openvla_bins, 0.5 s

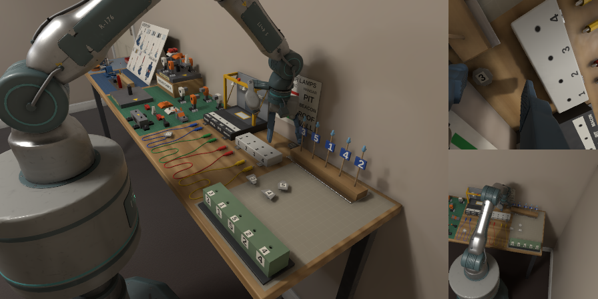R 158 -39 938, -5 82 57, -97 -18 17, 80. Base. Camera 1313, -2 -85 -52

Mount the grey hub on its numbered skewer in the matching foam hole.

131 140 135 128 128 128 228 128 128 128
